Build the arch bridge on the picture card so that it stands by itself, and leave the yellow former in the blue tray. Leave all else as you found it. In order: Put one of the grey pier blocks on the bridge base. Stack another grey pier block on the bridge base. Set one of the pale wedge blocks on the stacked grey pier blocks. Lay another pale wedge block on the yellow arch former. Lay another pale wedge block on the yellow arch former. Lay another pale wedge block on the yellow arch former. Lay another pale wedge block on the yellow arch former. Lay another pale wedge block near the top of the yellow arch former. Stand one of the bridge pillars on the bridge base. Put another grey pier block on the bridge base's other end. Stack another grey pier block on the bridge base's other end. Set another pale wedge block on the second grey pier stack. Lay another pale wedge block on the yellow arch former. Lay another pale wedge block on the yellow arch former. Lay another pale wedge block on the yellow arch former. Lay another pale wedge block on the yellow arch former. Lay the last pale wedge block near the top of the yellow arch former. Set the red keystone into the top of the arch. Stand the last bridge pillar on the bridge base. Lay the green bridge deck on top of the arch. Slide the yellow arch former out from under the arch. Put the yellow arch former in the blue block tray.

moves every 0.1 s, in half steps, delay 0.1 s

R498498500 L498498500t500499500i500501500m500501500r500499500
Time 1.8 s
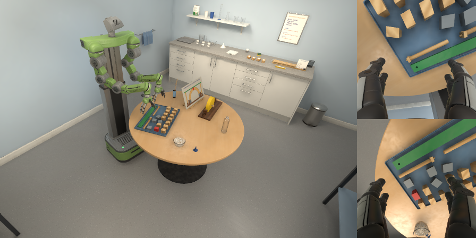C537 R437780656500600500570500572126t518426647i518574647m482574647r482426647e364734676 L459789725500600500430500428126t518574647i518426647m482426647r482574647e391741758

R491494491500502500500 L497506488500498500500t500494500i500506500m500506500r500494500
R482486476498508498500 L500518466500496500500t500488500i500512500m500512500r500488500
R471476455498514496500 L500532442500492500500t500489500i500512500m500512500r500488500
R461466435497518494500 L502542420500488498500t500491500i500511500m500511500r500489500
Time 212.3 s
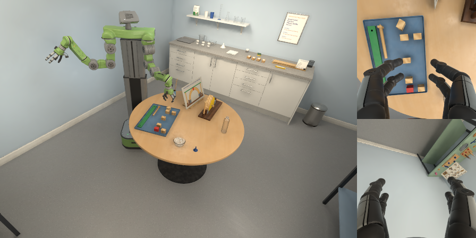C537 R204690713435571474501466406126t518426647i518574647m482574647r482426647e286708747 L490762678509598517592499461057t518537646i518464646m482464646r482536646e449714734

hold
L496520500
L486544497502498500500
L477568494504496500500
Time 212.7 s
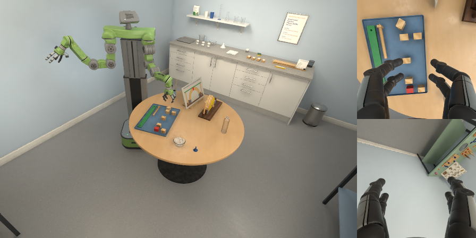C537 R204690714435571474501465406126t518426647i518574647m482574647r482426647e286708747 L490765678508598517592499461057t518537646i518464646m482464646r482536646e448714734

L473582491502494498500
L471594491502494498500
L469598493502496498500
L469598493502496498500
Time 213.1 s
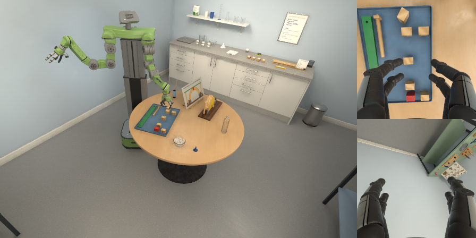C537 R204690714435571474501466406126t518426647i518574647m482574647r482426647e286708747 L484783676508598521593500465057t518537646i518464646m482464646r482536646e447721733

L469598493502494498500
L469594491502494500500
L473586491502496500500
L479568492
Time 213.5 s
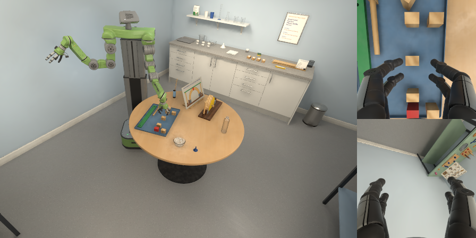C537 R204690714435571474501466406126t518426647i518574647m482574647r482426647e286708747 L477804674508597524595500468057t518537646i518464646m482464646r482536646e445727730

L484548496500498500500
L492524499
L498506502
hold
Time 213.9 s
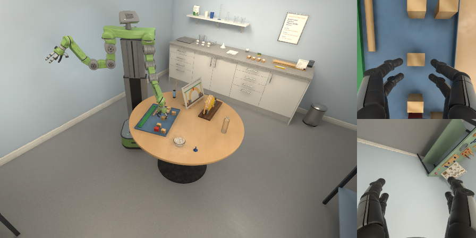C537 R204690714435571474501466406126t518426647i518574647m482574647r482426647e286708747 L474812672507596525595501469057t518537646i518464646m482464646r482536646e445729726

hold
L502514504498498500500
L501530506
L502536504
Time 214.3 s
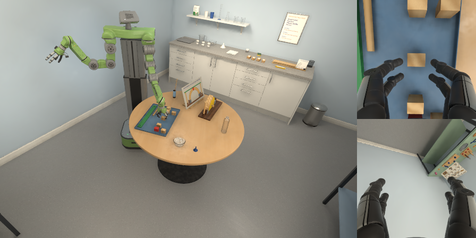C537 R204690714435571474501466406126t518426647i518574647m482574647r482426647e286708747 L474815673507597525595500470057t518537646i518464646m482464646r482536646e445729726

L502534502
L502534502
L502528502t500497500i500503500m500503500r500498500
L500518502t500492500i500505500m500505500r500492500
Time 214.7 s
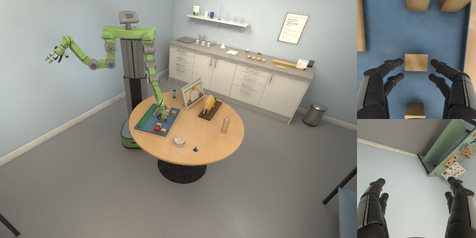C537 R204690714435571474501466406126t518426647i518574647m482574647r482426647e286708747 L475822673507597525595500470057t518537646i518464646m482464646r482536646e446730724

Lt500493500r500495500
L500502502i500505500m500505500r500495500
Lt500496500i500505500m500505500r500496500
Li500505500m500505500r500496500
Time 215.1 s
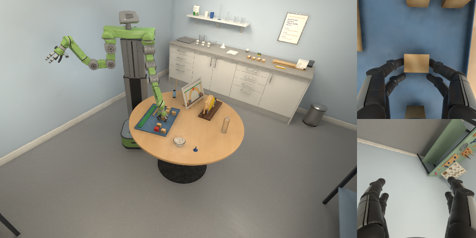C537 R204690714435571474501466406126t518426647i518574647m482574647r482426647e286708747 L474824673507597524595500470044t518530646i518469646m482469646r482530646e446731724

Lt500494499i500508499m500508499r500492499
Lt500482494i500526492m500524492r500476492
Lt500472488i500540482m500537483r500463483
L502496502t500477491i500534486m500525489r500475489
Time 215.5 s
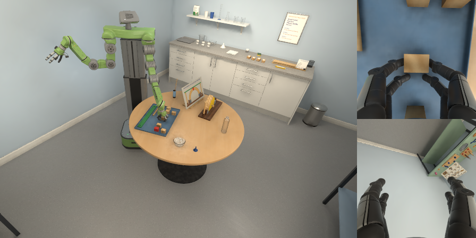C537 R204690714435571474501466406126t518426647i518574647m482574647r482426647e286708747 L474824673507597524595500470039t518527646i518472646m482485643r482515643e446731724

L502480502t500485495i500524492m500501500r500499500
L502462502t500490497i500517495m500492504r500508504
L504440500t500493498i500512497m500488505r500512505
L508426501498500500500t500495499i500508498m500487505r500513505
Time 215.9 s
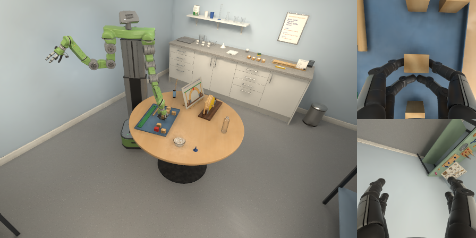C537 R204690714435571474501466406126t518426647i518574647m482574647r482426647e286708747 L474819673507597524595500470039t518527646i518472646m482490641r482509641e445731725

L520416498494504501500t500497499i500505498m500488503r500512503
L532412497491508505500t500497500i500504499m500491502r500509502
L543406494489510507500i500506499m500496501r500504501
L549404493487510507500t500492499i500512498m500504499r500496499
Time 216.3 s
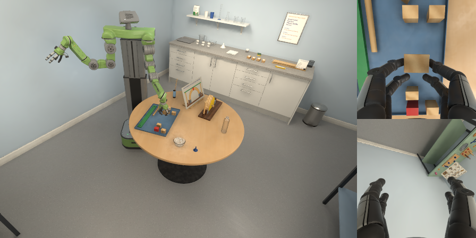C537 R204690714435571474501466406126t518426647i518574647m482574647r482426647e286708747 L479801672507598518594500466041t518528646i518471646m482477645r482523645e445728731

L551406491485510508500t500486495i500520494m500514495r500486495
L551406491485512508500t500484495i500522493m500516494r500484494
L547412493487512507500t500484496i500521494m500511497r500489497
L543420494487510505500t500488497i500517496m500500501r500500501
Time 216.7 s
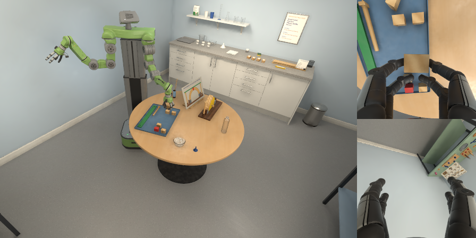C537 R204690714435571474501466406126t518426647i518574647m482574647r482426647e286708747 L489781670503600506591500459039t518527646i518472646m482490641r482510641e449723733

L532438497489506505500t500491499i500513498m500493504r500508504e521482496
L522458498494504503500t500493499i500510498m500490504r500510504e515488496
L512478499t500494499i500508498m500490503r500510503e509492495
Lt500495499i500507499m500492502r500507502e504496496
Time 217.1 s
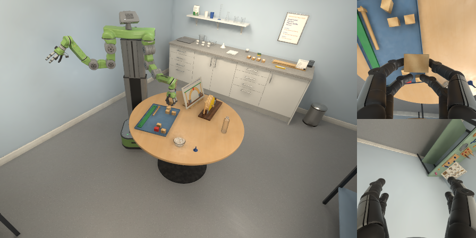C537 R204690714435571474501466406126t518426647i518574647m482574647r482426647e286708747 L495769669500600500589500455040t518527647i518471647m482484644r482516644e453718733

Lt500496499i500506499m500494501r500506501
Li500505499m500496501r500504501
Lt500497499i500505499m500497500r500503501
Li500504499
Lm500498500r500502500
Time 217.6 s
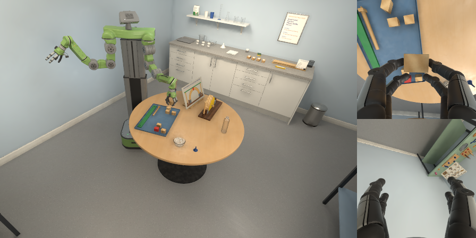C537 R204690714435571474501466406126t518426647i518574647m482574647r482426647e286708747 L496769669500600500589500455041t518528647i518470647m482476646r482524646e454718732

L500500504i500505499m500499500r500501500
Lt500494499i500509498m500503500r500497499
Lt500492498i500512497m500507498r500493498
Lt500491498i500513497m500508498r500493498
Lt500493498i500511498m500504499r500497499
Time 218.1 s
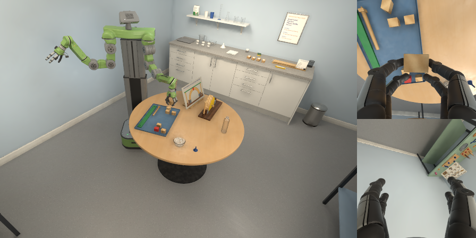C537 R204690714435571474501466406126t518426647i518574647m482574647r482426647e286708747 L495769669500600500589500455041t518527647i518471647m482478645r482522645e453718733

Lt500495499i500508499m500498501r500502501 B498502501
Lt500496499i500506499m500495501r500504501 B494508504
Lt500497499i500506499m500495501r500505501 B487518508
Li500505499m500496501r500504501 B480527513
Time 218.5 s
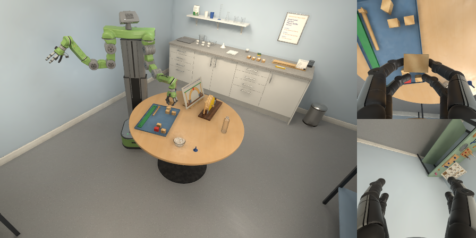C537 R205691713435571473501466406126t518426647i518574647m482574647r482426647e287708748 L496769670501600500589500455041t518527647i518470647m482480645r482520645e455718734

Lm500497501r500503501 B473535517
L511500509498500502500t500495499i500508498m500501500r500499500 B468542521
Lt500493499i500511498m500504499r500495499 B464548523
L502500502t500492498i500512497m500506498 B461551525
